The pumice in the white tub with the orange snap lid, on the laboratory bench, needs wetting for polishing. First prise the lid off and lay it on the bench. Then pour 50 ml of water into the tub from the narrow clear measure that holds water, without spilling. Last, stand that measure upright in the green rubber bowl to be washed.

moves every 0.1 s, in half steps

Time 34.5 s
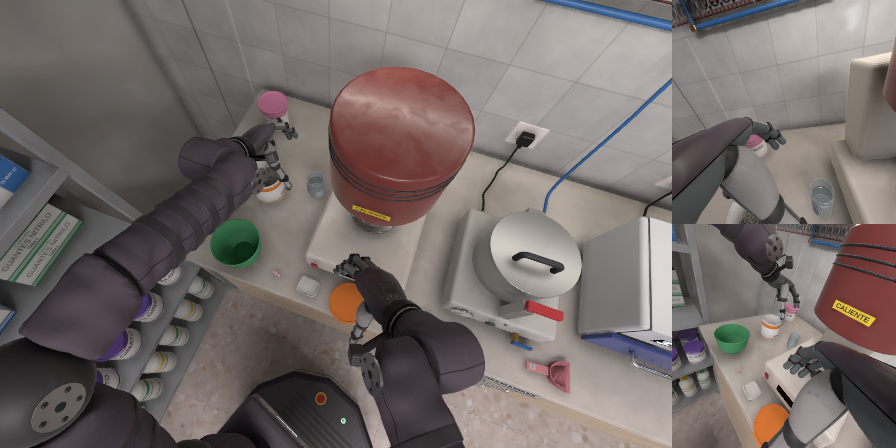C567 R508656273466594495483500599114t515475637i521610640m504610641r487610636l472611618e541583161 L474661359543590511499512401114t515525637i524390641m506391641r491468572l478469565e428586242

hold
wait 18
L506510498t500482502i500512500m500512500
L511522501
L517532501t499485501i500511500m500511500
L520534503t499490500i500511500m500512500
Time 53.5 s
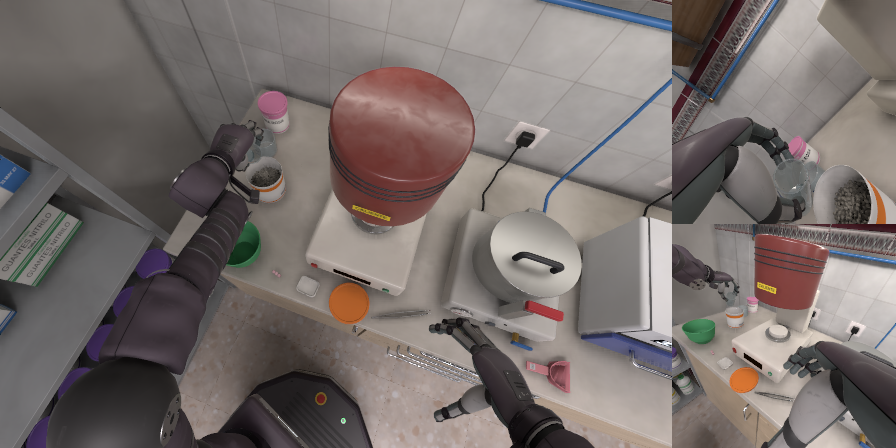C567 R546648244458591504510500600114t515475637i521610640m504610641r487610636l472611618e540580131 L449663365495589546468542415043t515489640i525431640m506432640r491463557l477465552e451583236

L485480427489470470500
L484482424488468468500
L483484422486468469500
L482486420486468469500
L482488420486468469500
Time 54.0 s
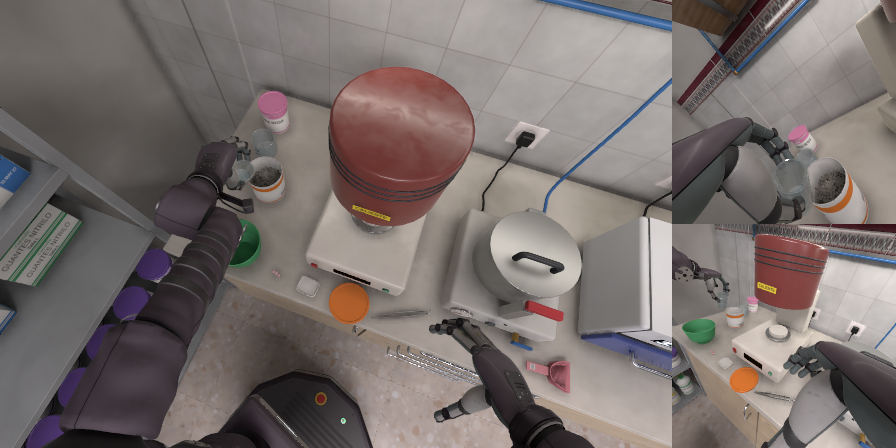C567 R546648244458591504510500600114t515475637i521610640m504610641r487610636l472611618e540580131 L447660350506592538496539408043t515489640i525431640m506432640r491463557l477465552e451579223

L482490418486468469500
L481492416486468469500
L481496414486468469500
L481500414487468470500
L481504416487470470500t502480497i498508498
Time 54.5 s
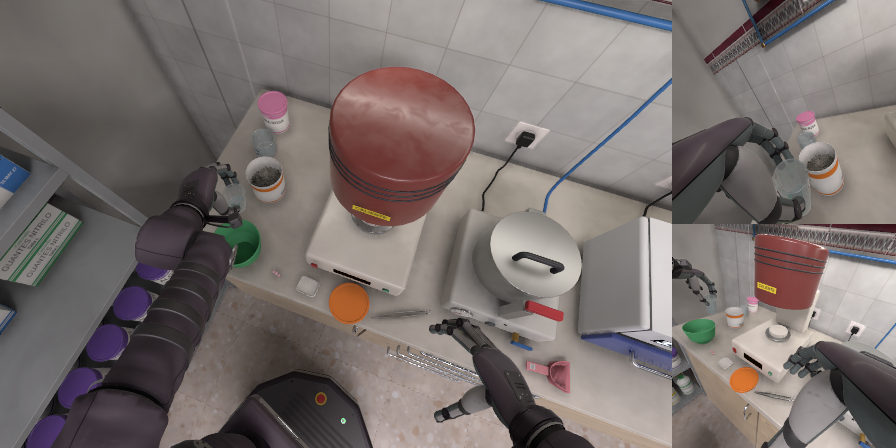C567 R546648244458591504510500600114t515475637i521610640m504610641r487610636l472611618e541580131 L444659333519593533525528407043t515489640i525431640m506432640r491463557l477465552e451576208

L482506420490472472500
L483506428491474476500
L485508436492478479500
L487508448493482483500
L489508457494486487500
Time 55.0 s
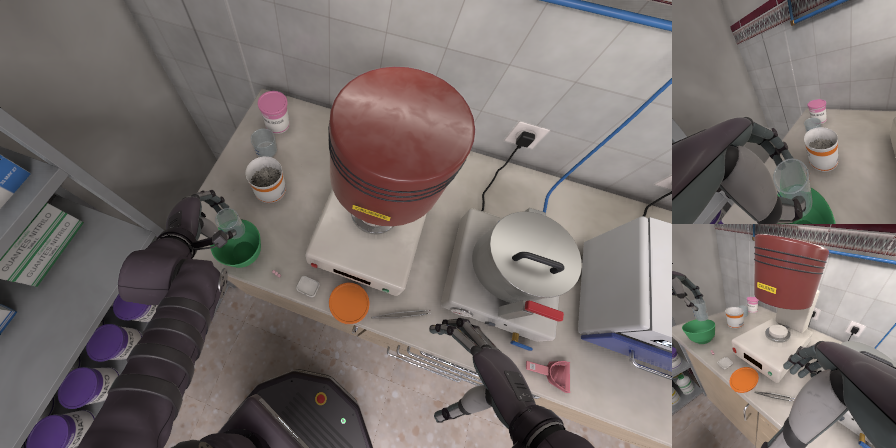C567 R546648244458591504510500600114t515475637i521610640m504610641r487610636l472611618e541580131 L441661318529591531545516412043t516489640i524431640m506432640r491463557l477465552e451576197

L494504473495492491500
hold
hold
hold
hold
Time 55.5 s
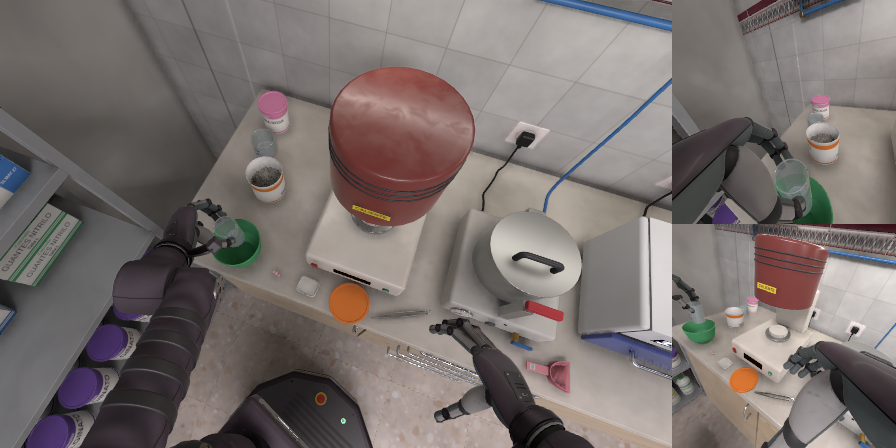C567 R546648244458591504510500600114t515475637i521610640m504610641r487610636l472611618e541580131 L441662315531590530548512413043t516489640i524431640m506432640r491463557l477465552e451576194

hold
hold
hold
hold
hold
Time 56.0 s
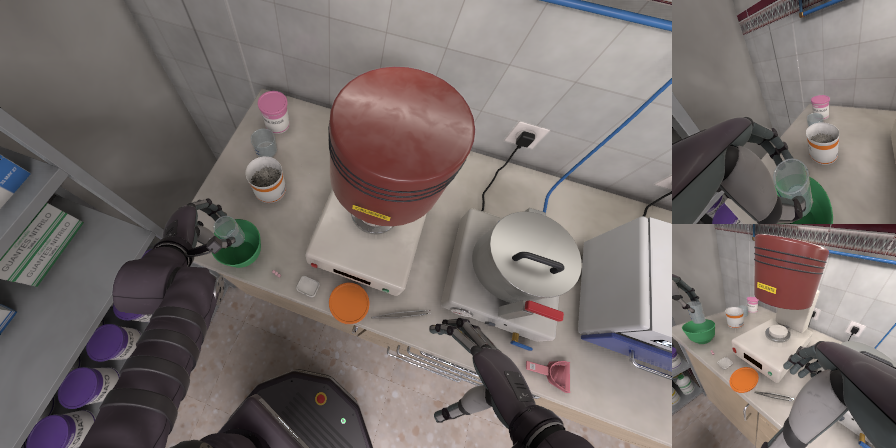C567 R546648244458591504510500600114t515475637i521610640m504610641r487610636l472611618e541580131 L441662315531590530548512413043t516489640i524431640m506432640r491463557l477465552e451576194

hold
Lt500480497
hold
hold
hold
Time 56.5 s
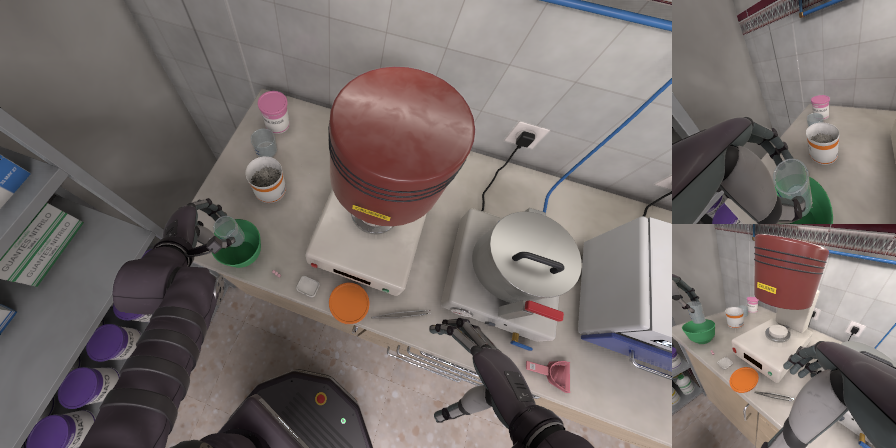C567 R546648244458591504510500600114t515475637i521610640m504610641r487610636l472611618e541580131 L441662315531590530548512413043t515489640i524431640m506432640r491463557l477465552e451576194

hold
hold
hold
hold
hold
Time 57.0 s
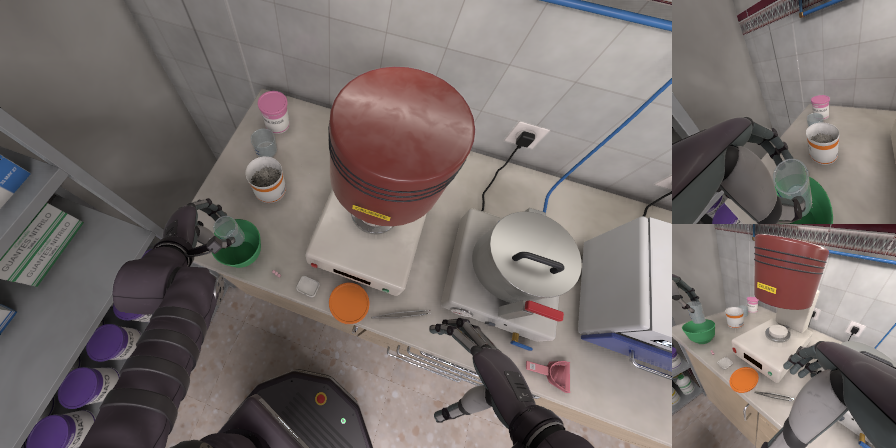C567 R546648244458591504510500600114t515475637i521610640m504610641r487610636l472611618e541580131 L441662315531590530548512413043t515489640i524431640m506432640r491463557l477465552e451576194

hold
hold
hold
hold
hold
